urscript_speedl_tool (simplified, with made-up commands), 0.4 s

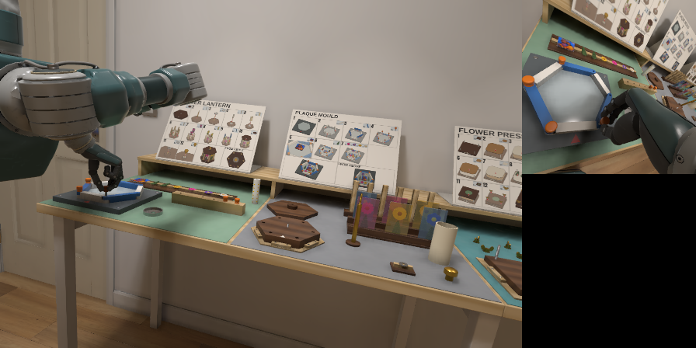R -432 267 875, 0 100 7, 71 -5 70, 7, tips 15 34 124, 25 58 126, 6 53 124, -10 43 56, -22 42 51. Base. Camera 334, 2 20 98, 99 -10 0

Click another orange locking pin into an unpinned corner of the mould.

speedl(in_tool([0.001, 0.003, -0.014, 0.00, 0.00, 0.00]), a=5)
rq_move(255)
set_thumb([0.000, 0.005, -0.001])
set_index([0.000, 0.000, 0.000])
set_middle([0.000, 0.000, 0.000])
set_ring([0.000, 0.000, 0.000])
set_little([0.000, 0.000, 0.000])
set_base([0.000, 0.000, 0.000])
